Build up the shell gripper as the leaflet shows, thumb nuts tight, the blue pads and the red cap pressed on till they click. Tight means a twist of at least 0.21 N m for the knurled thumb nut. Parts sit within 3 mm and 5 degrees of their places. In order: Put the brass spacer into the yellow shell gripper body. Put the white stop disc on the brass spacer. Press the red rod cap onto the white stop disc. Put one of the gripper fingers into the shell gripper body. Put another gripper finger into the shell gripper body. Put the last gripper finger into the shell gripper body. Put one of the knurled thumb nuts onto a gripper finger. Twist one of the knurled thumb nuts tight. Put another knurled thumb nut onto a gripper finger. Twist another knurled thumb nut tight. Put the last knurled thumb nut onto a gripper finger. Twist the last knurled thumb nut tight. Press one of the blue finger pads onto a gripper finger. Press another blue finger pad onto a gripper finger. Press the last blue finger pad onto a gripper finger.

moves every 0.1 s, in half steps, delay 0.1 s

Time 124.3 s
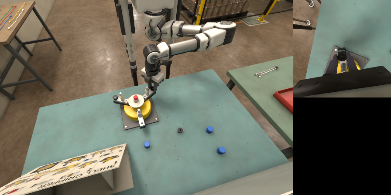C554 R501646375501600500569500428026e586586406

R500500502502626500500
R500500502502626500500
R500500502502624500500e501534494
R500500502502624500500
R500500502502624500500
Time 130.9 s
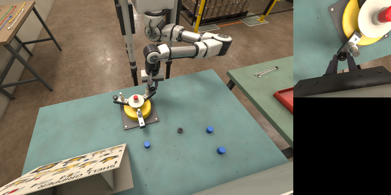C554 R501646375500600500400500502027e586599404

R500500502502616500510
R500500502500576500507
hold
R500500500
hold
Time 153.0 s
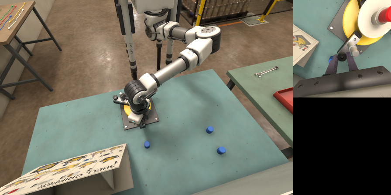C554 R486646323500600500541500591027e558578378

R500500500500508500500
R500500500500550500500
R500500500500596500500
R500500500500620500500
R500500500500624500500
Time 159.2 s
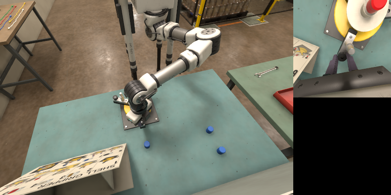C554 R486646323500600500569500572026e558580378

R500500500500626500500
R500500500500626500500
R500500500500624500500
R500500500500624500500e500520496
R500500500500624500500
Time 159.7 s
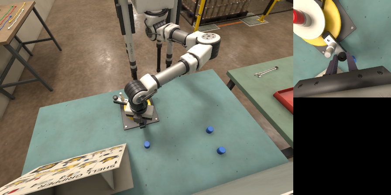C554 R487646323500600500595500469026e559584378

R500500500500624500500
R500500500500624500500
R500500500500624500500
R500500500500626500500
R500500500500626500500
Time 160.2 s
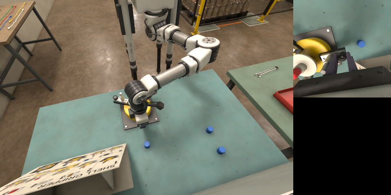C554 R487646323500600500514500401026e559588377

R500500500500624500500e500516498
R500500502500624500500
R500500502500624500500
R500500502500624500500
R500500502500624500500
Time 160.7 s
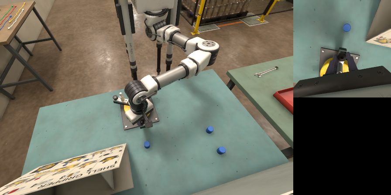C554 R487646323500600500417500445026e560592377

R500500502500626500500
R500500502500626500500
R500500502500616500510e498512498
R500500502500574500507
R500500502500530498500
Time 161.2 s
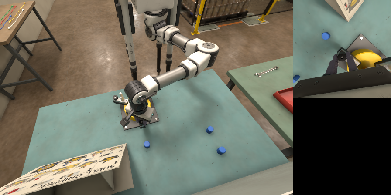C554 R486646323499600500413499549026e560594377

hold
R500500500500500500500
hold
hold
hold
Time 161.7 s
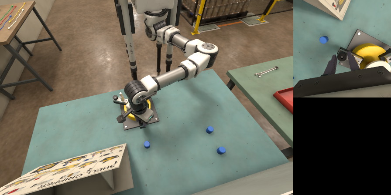C554 R487646323500600500420500560033e559594376

R500500500500450500500
R500500500500400500500
R500500500500376500500
R500500500500376500500
R500500500500376500500
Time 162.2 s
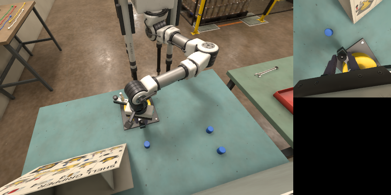C554 R486646323500600500400500508033e559593377

R500498500500376500500
R500498500500376500500
R500500500500376500500e500496500
R500500500500376500500
R500500500500376500500
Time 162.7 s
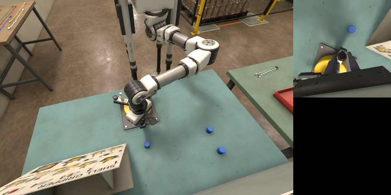C554 R487646323500600500449500414033e559590377

R500500500498376500500
R500502500498374500500
R500500500500374500500
R500500500500376500500
R498502500500376500500
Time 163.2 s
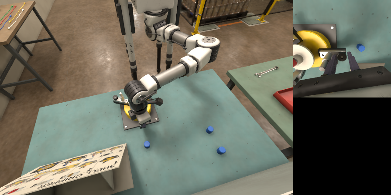C554 R487646323500600500556500417033e559587377

R500500500498376500500
R500498500498376500500
R500498500500376500500
R500500500500376500500e500490502
R500502500500376500500
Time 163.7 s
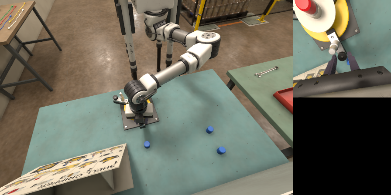C554 R486646323500600500599500513033e558583378

R500500500498376500500
R500498500500384500466
R500500502500424500500
R500500500500470500500
hold
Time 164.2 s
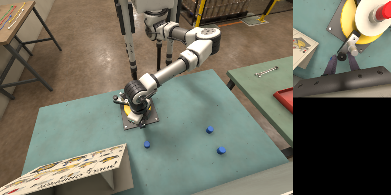C554 R486646323500600500543500590033e558579378

hold
hold
R500500500500508500500
R500500500500550500500
R500500500500596500500
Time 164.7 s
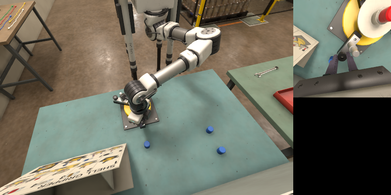C554 R486646323500600500543500590026e558579378

R500500500500620500500
R500500500500624500500
R500500500500624500500
R500500500500624500500
R500500500500624500500
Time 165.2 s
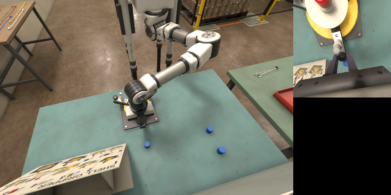C554 R486646323500600500599500513026e559583378

R500500500500624500500e500522496
R500500500500624500500
R500500500500624498500
R500500500500624498500
R500500500500626500500
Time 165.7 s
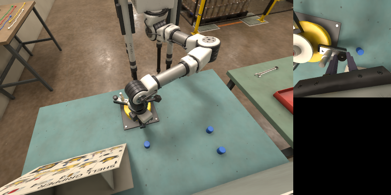C554 R487646323500600500555500417026e559588377

R500500500500626500500
R500500500500624500500
R500500502500624500500
R500500502500624500500e500518498
R500500502500624500500
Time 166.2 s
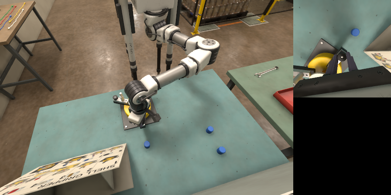C554 R487646323500600500449500414026e560590377

R500500502500624500500
R500500502500626500500
R500500502500626498500
R500500502500624498500
R500500502502616500510
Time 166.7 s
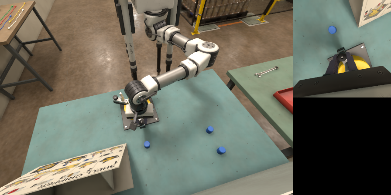C554 R487646323500600500400500509026e560593377

R500500502502576500507
hold
hold
hold
hold
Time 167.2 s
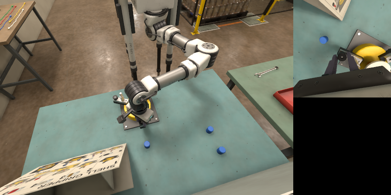C554 R486646323499600500420499560035e560594377

hold
hold
R500500500500452500500
R500500500500404500500e500500500
R500498500500380500500
R500500500500380500500
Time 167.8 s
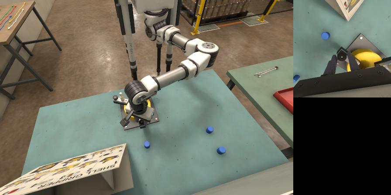C554 R486646323500600500405499531033e559594377

R500500500500380500500
R500500500500378500500
R500498500500378500500
R500498500500378500500
R500500500500380500500
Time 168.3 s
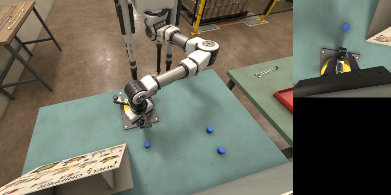C554 R486646323500600500429500430033e559591377

R500500500500380500500
R500500500500378500500e502494502
R500500500500378500500
R500502500500380500500
R500500500500380500500
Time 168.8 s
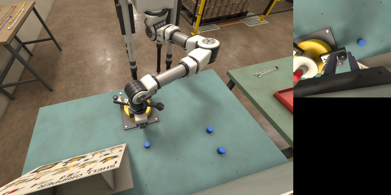C554 R486646323500600500529500404033e559589377

R500500500500378500500
R500500498500378500500
R500500500500378500500
R500500500498380500500
R500498500498380500500
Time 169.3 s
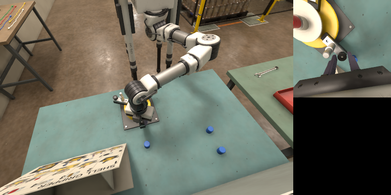C554 R487646323500600501598501482033e559585377

R500500500500378500500
R500500500500378500500e496490500
R500500500500380500500
R500500500500380500500
R500500500500378500500
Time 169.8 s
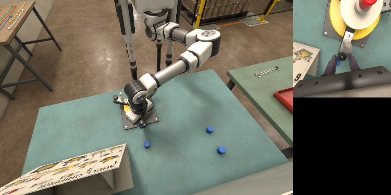C554 R486646323500600500562500579033e558581378

R500500500500378500500
R500500500500388500466
R500500500500428500500
R500500500500472500500
R500500500
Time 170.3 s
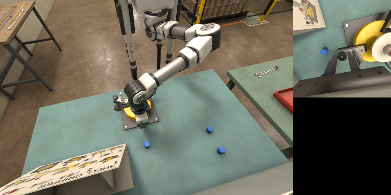C554 R486646323500600500471500596033e557575379

R500500500500500500500
hold
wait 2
R500500500500546500500
R500500500500592500500
R500500500500614500500
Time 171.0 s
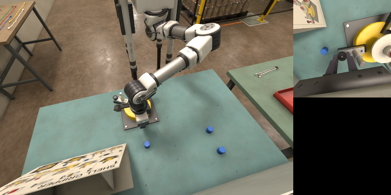C554 R486646323500600500480500598026e557576379

R500500500500614500500
R500500500500614500500
R500500500500614500500
R500500500500616500500
R500500500500616500500e502522496
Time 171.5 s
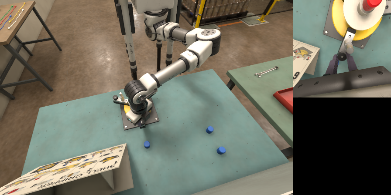C554 R486646323500600500573500568026e558580378

R500500500500614500500
R500500500500614500500
R500502500500616498500
R500502500500616498500
R500502500500614500500
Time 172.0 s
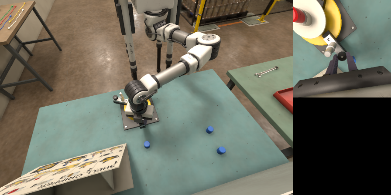C554 R486646323500600500596500471026e559585377

R500502500500614500500
R500502500500616500500e502520498
R500502500500616500500
R500502500500616500500
R500502500500614500500
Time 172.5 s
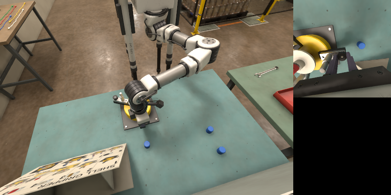C554 R487646323499600500524500403026e559589377

R500502500500614500500
R500502500500616500500
R500502500500616500500
R500502500500614500500
R500502500500614500500
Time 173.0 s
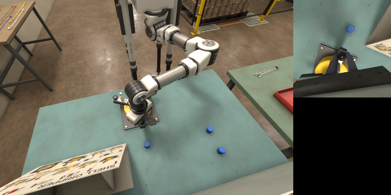C554 R487646323499600500429500430026e559591377

R500502500500616500500e502514500
R500502500500616500500
R500502500500608500500
R500502500500570500500
hold
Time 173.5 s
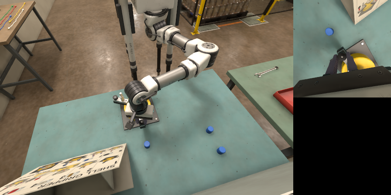C554 R487646323499600500403499523026e559594377

hold
hold
R500502500500502500510
R500502500500502500507
hold
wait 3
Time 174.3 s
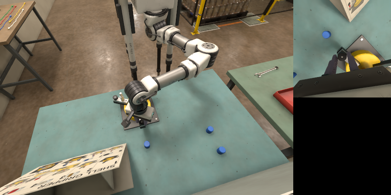C554 R487647323500600500406499534037e559594377

hold
hold
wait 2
R500474500
R500446498
R504422482
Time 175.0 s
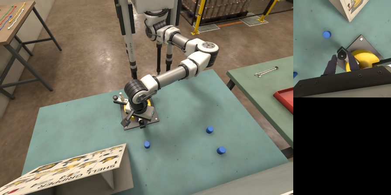C554 R487643323499600500406499535034e559593377

R510424463500500498517
R517482437
R521550422
R520598426
R518608442
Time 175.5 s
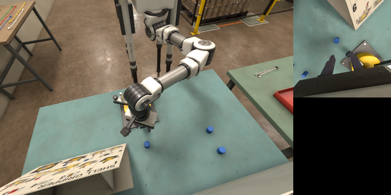C554 R490639309500600501406500535051e554589374

R512594465
R506568483
R503538492
hold
hold
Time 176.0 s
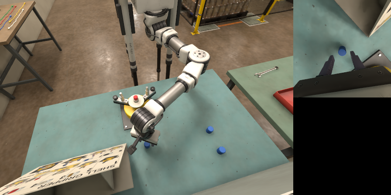C554 R492657302500600501406500535051e551599371

hold
R500522500
R498542500
R498552500
R498546500498500500500
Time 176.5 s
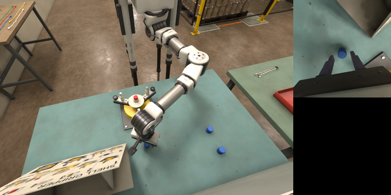C554 R492662302500600501406500535051e551601371

R500528500
hold
hold
R500500500500500500460
R500500500500500500460
R500500500500500500460
